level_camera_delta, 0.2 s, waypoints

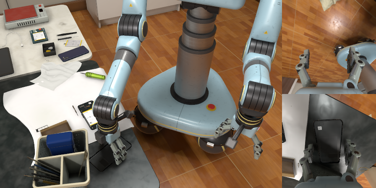R -111 845 590, 0 100 0, 73 1 -68, 88. L 293 697 510, 4 99 10, -75 -3 66, 104. Camera 852, 0 69 73, 100 0 0

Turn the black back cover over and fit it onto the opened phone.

R500503500500500500500
